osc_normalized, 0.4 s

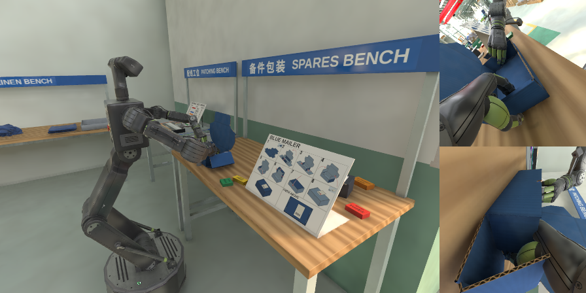R 525 -136 29, 75 0 -66, 5 100 5, 0, tips 15 39 123, 24 51 124, 5 52 124, -10 41 59, -21 40 55. L 505 118 51, 4 -13 -99, 3 99 -13, 40, tips 15 -20 124, 23 -74 125, 6 -74 125, -11 -40 66, -22 -39 59. Base. Camera -119 -1263 543, 47 83 -31, 86 -50 -3

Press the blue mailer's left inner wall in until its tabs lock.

[-0.008, 0.001, -0.016, -0.006, 0.048, -0.009, 1.00, 0.000, 0.000, 0.000, 0.000, 0.000, 0.000, 0.000, 0.000, 0.000, -0.006, 0.004, -0.007, -0.002, 0.007, -0.015, 0.000, 0.000, 0.000, 0.000, 0.000, 0.000, 0.17, 0.000, 0.000, 0.000, 0.000, 0.000, 0.000, 0.000, 0.000, 0.000, 0.007, 0.001, -0.006, 0.000, 0.000, 0.000, 0.000, 0.000, 0.000]
